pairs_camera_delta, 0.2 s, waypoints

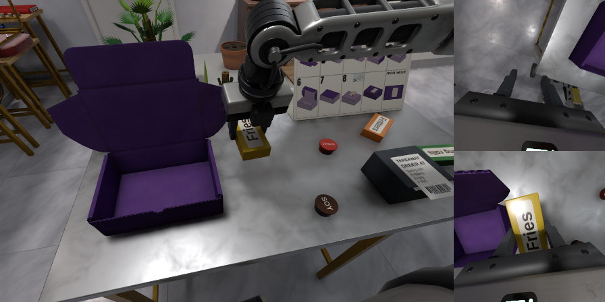R 45 -43 434, -5 49 87, 97 -17 15, 56. L -386 121 265, 0 69 73, 96 -21 20, 50. Base. Camera 438, 0 -69 -73

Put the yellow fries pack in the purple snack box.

R: position x=-52 y=+16 z=-15 rotation rx=-0.3 ry=-0.1 rz=+0.1 grip=-6 | L: position x=+0 y=+0 z=+0 | base forward=+0 left=+0 turn_left=+0.0
